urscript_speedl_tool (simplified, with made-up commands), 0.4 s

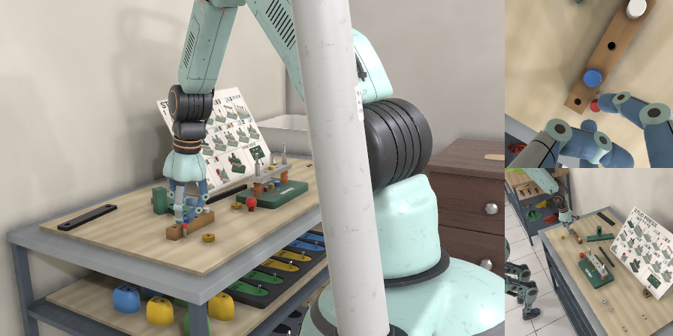R -165 374 1057, -14 99 10, 82 17 -55, 29, tips 0 29 102, 17 9 146, -17 9 146. Base. Camera 441, -1 25 97, 100 3 0

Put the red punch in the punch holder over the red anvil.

speedl(in_tool([0.001, 0.003, 0.035, -0.01, -0.03, -0.02]), a=5)
rq_move(203)
set_thumb([0.000, 0.000, 0.000])
set_index([0.000, 0.000, 0.000])
set_middle([0.000, 0.000, 0.000])
set_base([0.000, 0.000, 0.000])
